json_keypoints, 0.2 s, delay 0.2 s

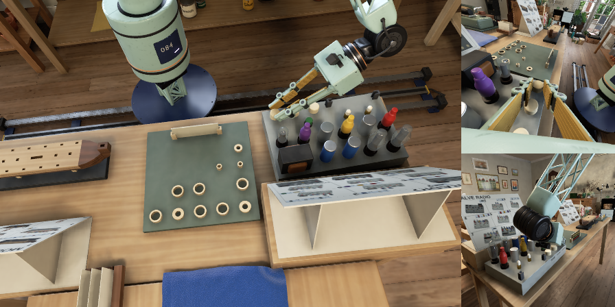R 757 1 92, -35 -77 -53, -91 41 0, 30. Base. Camera 1109 -458 880, -39 27 -88, 68 73 -8
{"arm": {"points": [799.3, 93.8, 155.3, 780.1, -9.5, 92.1, 734.2, 11.3, 92.1]}, "base": [0.0, 0.0, 0.000]}

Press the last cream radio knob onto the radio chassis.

{"arm": {"points": [798.8, 93.7, 147.1, 766.1, -3.1, 83.4, 747.9, 5.1, 83.4]}}
